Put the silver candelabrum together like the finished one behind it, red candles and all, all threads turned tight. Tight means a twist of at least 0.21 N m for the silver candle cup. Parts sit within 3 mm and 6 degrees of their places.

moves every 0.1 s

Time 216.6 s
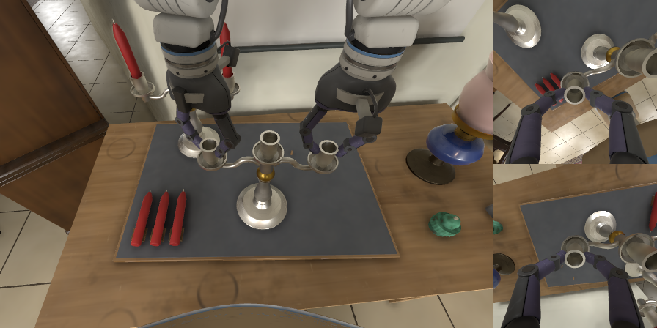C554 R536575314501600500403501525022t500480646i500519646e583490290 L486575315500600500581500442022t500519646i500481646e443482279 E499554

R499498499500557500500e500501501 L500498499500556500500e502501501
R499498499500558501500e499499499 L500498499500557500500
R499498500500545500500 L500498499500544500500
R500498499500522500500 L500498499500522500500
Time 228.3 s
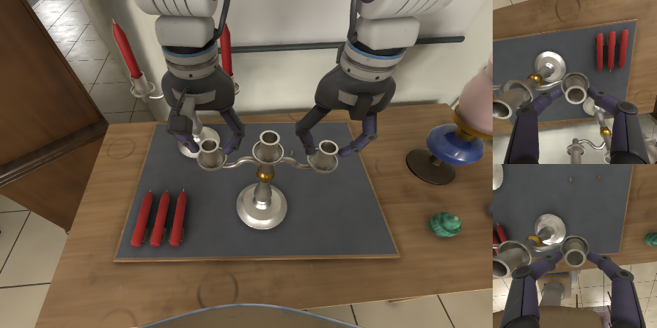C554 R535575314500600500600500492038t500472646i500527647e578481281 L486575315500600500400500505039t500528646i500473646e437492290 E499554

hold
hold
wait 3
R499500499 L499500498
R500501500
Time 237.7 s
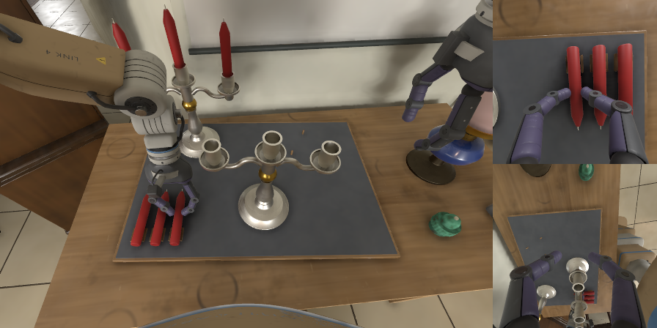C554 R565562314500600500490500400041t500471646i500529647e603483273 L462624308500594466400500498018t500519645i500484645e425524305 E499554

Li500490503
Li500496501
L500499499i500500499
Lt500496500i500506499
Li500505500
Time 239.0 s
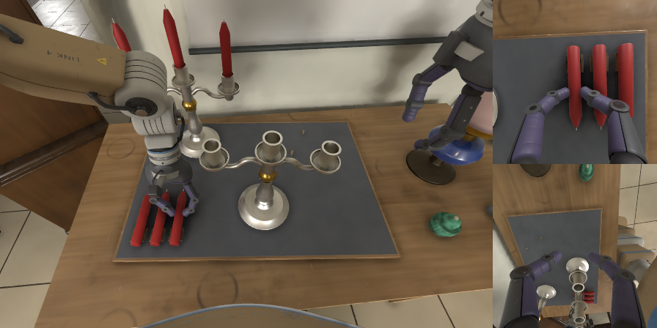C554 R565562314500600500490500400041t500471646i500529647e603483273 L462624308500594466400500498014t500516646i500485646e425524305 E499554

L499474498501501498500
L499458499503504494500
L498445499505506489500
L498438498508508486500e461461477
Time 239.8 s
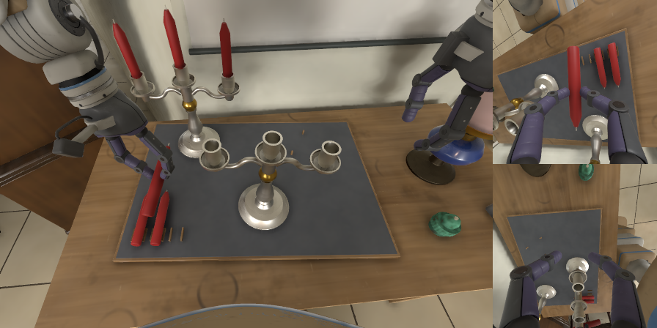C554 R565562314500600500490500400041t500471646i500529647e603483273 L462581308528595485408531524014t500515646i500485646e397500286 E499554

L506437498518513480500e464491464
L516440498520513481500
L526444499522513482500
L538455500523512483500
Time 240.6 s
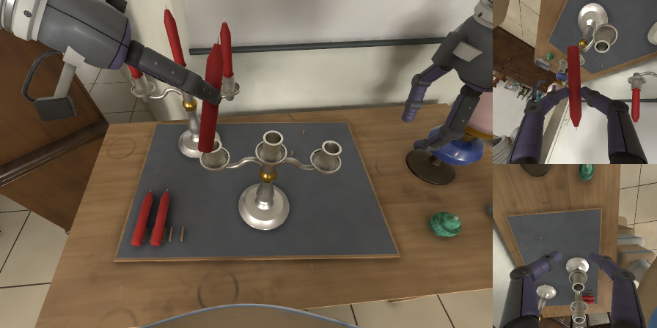C554 R565562315500600500490500400041t500471646i500529647e603483273 L492543310571566523445533577014t500515646i500485646e389496276 E499554

L564500501525506488500e540500532
L565504502524504490500e550502535
L562506502521502491500e556507534
L556510501518501493500e555512530
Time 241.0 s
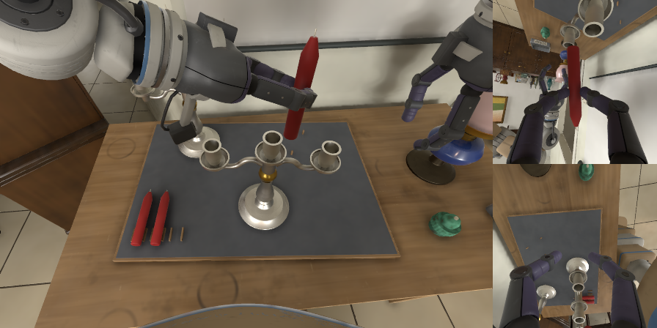C554 R565562315500600500490500400041t500471646i500529647e603483273 L519543312581545537454512588014t500515646i500485646e409496289 E499554

L547514500514501495500e550517525
L530515500509500497500e533517517
L514513500505500498500e518516512
L504511499e507513508
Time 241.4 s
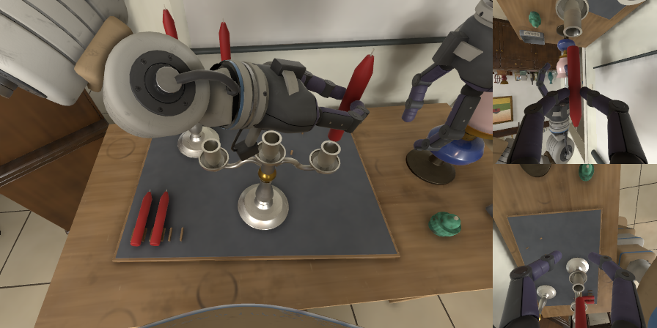C554 R565563314500600500490500400041t500471646i500529647e603483273 L534549313584535542455501589014t500515646i500485646e424501296 E499554

L501509499501500499500
hold
hold
hold
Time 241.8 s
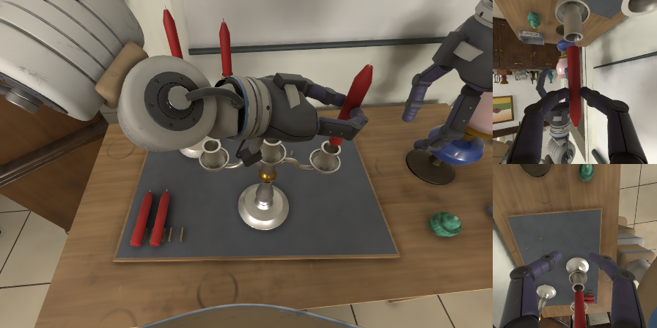C554 R565562314500600500490500400041t500471646i500529647e603483273 L534551313584534542455500589014t500515646i500485646e425504298 E499554

hold
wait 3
L498504499
L498509499
L498508499
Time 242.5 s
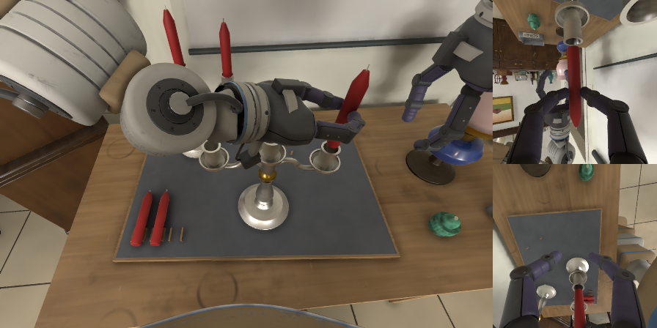C554 R565563314500600500490500400041t500471646i500529647e603483273 L534553313584534542455500589014t500515646i500485646e425506299 E499554

L498505499
L499503499
L499503498
L499505498
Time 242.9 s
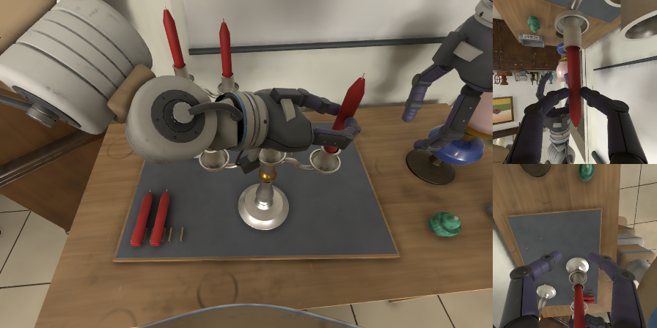C554 R565562314500600500490500400041t500471646i500529647e603483273 L534556313584534542455500589014t500515646i500485646e425508300 E499554

L499507498
L499509499
L499509499
L499507499
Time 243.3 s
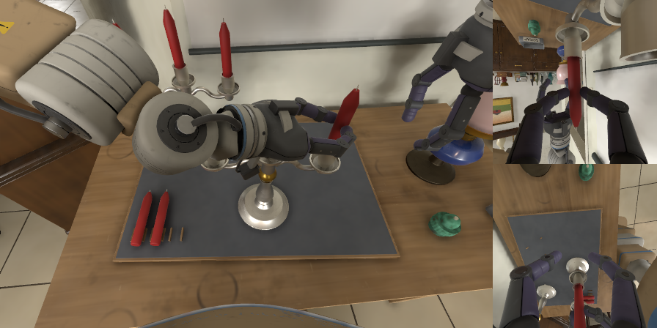C554 R565562314500600500490500400041t500471646i500529647e603483273 L534560313584534542455500589014t500515646i500485646e425512302 E499554

L499505499
L499502499
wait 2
Lt500494498i500508497
Lt500501500i500501500
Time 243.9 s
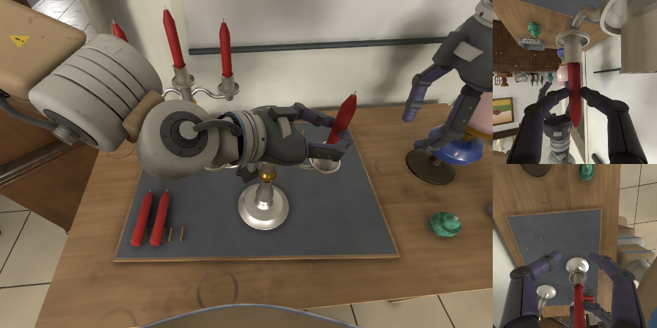C554 R565562314500600500490500400041t500471646i500529647e603483273 L534562313584534542455500589014t500516646i500485646e425515302 E499554

Lt500502500i500498500
Lt500504500i500496500
Lt500508500i500492500
Li500492500
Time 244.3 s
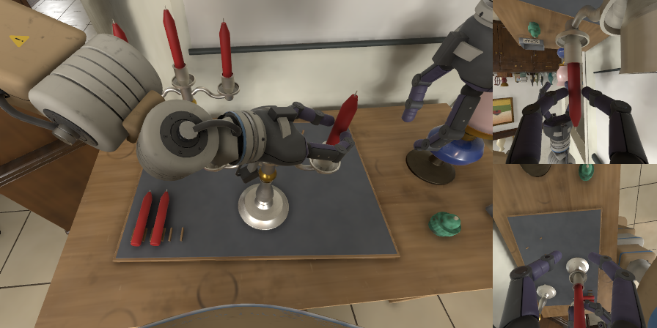C554 R565563314500600500490500400041t500471646i500529647e603483273 L534562313584534542455500589023t500520646i500481647e425514302 E499554

Li500495500
hold
hold
hold
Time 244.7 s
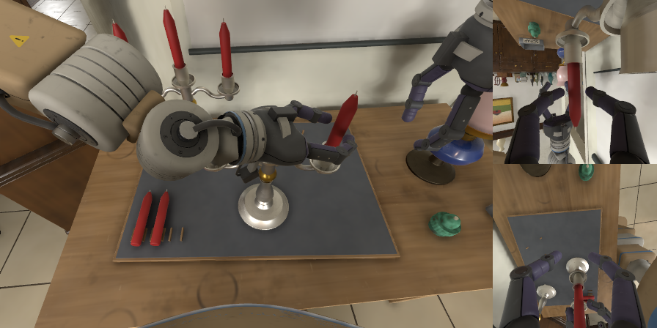C554 R565562314500600500490500400041t500471646i500529647e603483273 L534562313584534542455500589033t500525646i500476647e425514302 E499554

L494495496
L486489492e488486494
L471484489496500501500
L456482488488499504500
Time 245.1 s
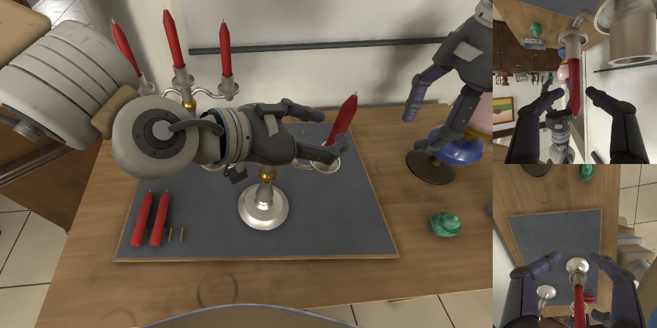C554 R565563314500600500490500400041t500471646i500529647e603483273 L528558310584535542455502589033t500525646i500476647e419509299 E499554

L443484491481498507500
L437490495476497509500e439478461
L436497498473495511500e443488461
L437503500470494513500e455496465
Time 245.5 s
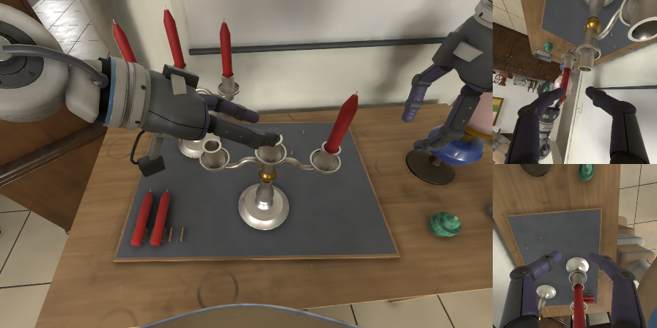C554 R565563315500600500490500400041t500471646i500529647e603483273 L502555308577556530449525583033t500525646i500476647e395499284 E499554

L439512501468492515500e469500474
L441521501468489517500e484501486
L446530501469487520500e498499498
L450536501470486522500e510497507
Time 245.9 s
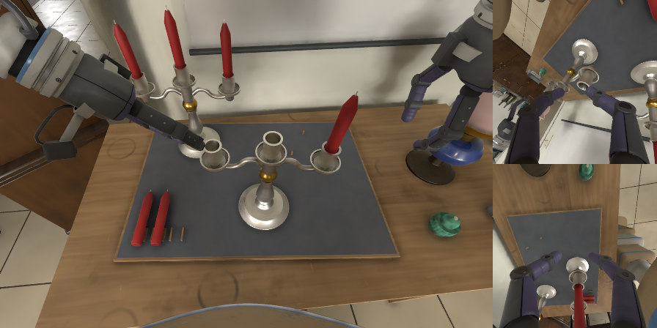C554 R565563315500600500490500400041t500471646i500529647e604483274 L477565308558581508430544557033t500525646i500476647e386499276 E499554

L453542501471484523500e519498515
L456544501474484524500
L458547501478484525500
L461550500481485525500
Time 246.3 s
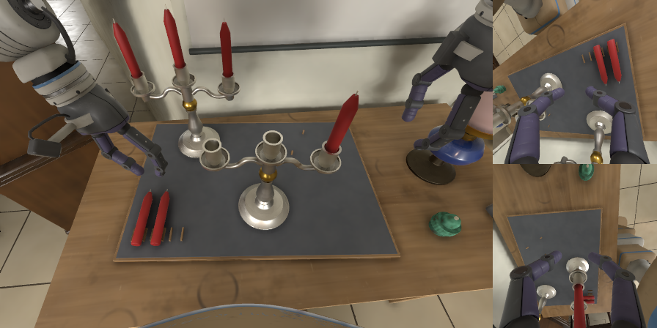C554 R565562315500600500490500400041t500471646i500529647e603483273 L457584308529594484408532522033t500525646i500476647e395500284 E499554

L465551500485486523500
L469552500488488521500e526531531
L476546500491491517500e520536527
L486535499495495511500e515528518
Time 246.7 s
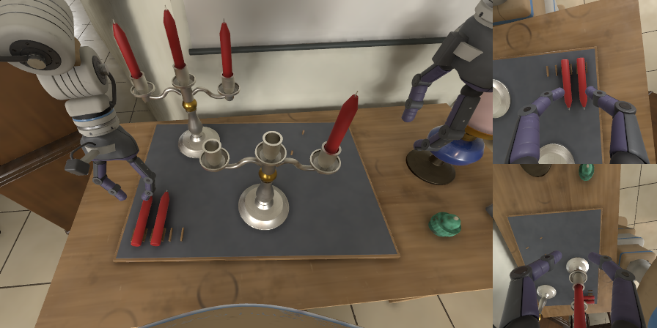C554 R565563314500600500490500400041t500471646i500529647e603483273 L443605308505594468400506501033t500525646i500476647e405511296 E499554

L493525498498497506500
L498515498
L500508499
hold
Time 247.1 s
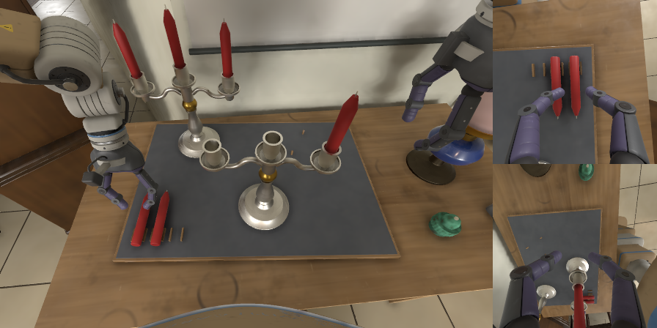C554 R565562314500600500490500400041t500471646i500529647e603483273 L441614308501594466400501498033t500525646i500476647e407517299 E499554

hold
hold
hold
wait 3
L500507499t500497499i500503499
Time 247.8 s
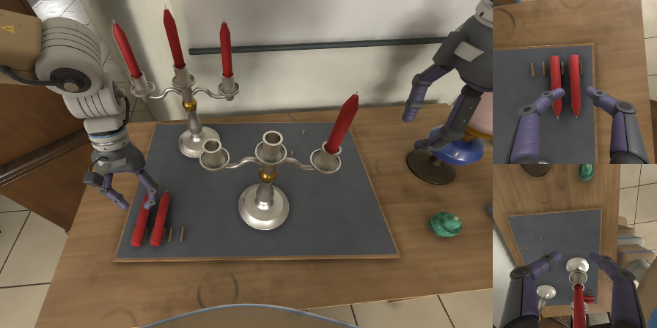C554 R565562314500600500490500400041t500471646i500529647e603483273 L441614308501594466400501499033t500525646i500476647e407517299 E499554

L500516499500500501500t500494498i500509498e504516506
L499521499t500498499i500503499e501521506
L499519499t500495499i500507498e500519505
L499515499t500501501i500500501
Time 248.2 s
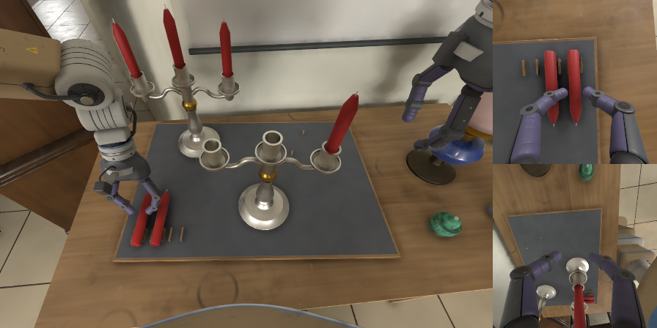C554 R565563314500600500490500400041t500471646i500529647e603483273 L441622308500594466400500499023t500521645i500481645e407525301 E499554

L500509499t500497500i500506499
L500505498t500500501i500500501
Lt500501501i500497501
L500499499
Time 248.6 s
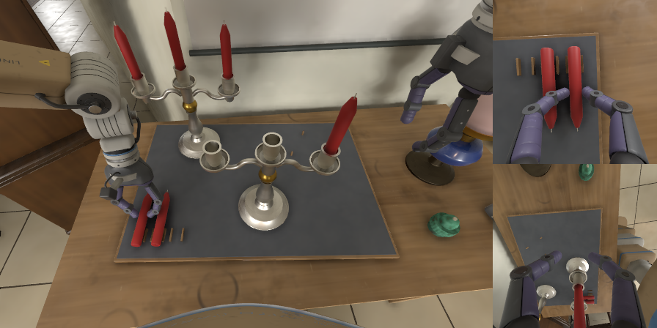C554 R565563314500600500490500400041t500471646i500529647e603484273 L441626308500594466400500499020t500520646i500483646e408528301 E499554

hold
hold
Li500498501
Lt500495500i500504501
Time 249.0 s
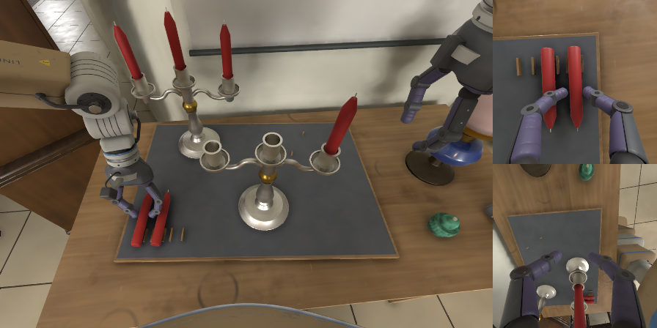C554 R565563314500600500490500400041t500471646i500529647e604484273 L441626308500594466400500499024t500521646i500481646e408528301 E499554

hold
Lt500495500i500505500
Lt500499500
Lt500496498i500507497
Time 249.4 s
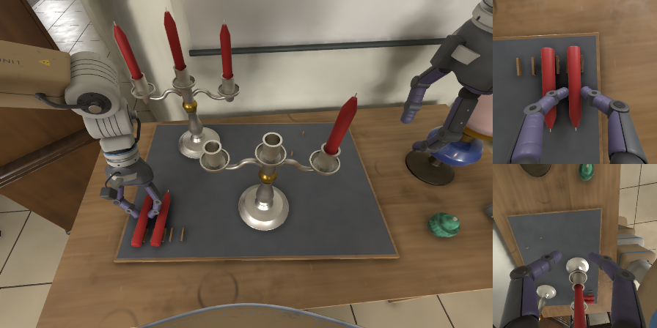C554 R565563314500600500490500400041t500471646i500529647e604484273 L441626308500594466400500499017t500517647i500483647e408528301 E499554

Lt500491497i500513495
L500496499t500488495i500517493
L500486499
L500473499500501498500i500517493
